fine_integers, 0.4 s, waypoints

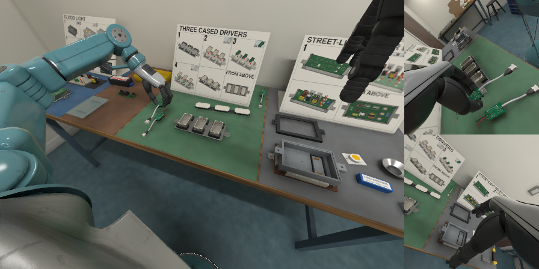R 455 -11 333, 0 0 -100, 100 0 0, 96, tips 15 -12 123, 21 106 124, 4 106 125. L 494 433 88, 0 -4 -100, -26 97 -3, 20, tips 15 -29 124, 21 -64 125, 4 -64 126. Base. Camera 201 44 411, 56 37 -74, 56 -83 0
45489,-1144,33315,-22215,-22212,12,9600,1501,-1199,12308,2122,10561,12426,403,10631,12534,49396,43311,8823,4108,-31058,542,2038,1539,-2887,12427,2136,-6429,12517,410,-6422,12577,0,0,0

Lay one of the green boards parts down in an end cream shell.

45504,-1152,33311,-22212,-22211,2,9600,1500,-1198,12309,2123,10560,12426,403,10630,12534,51158,34934,7461,3765,-31065,599,590,1542,-3181,12361,2123,-6313,12473,413,-6266,12534,0,0,0
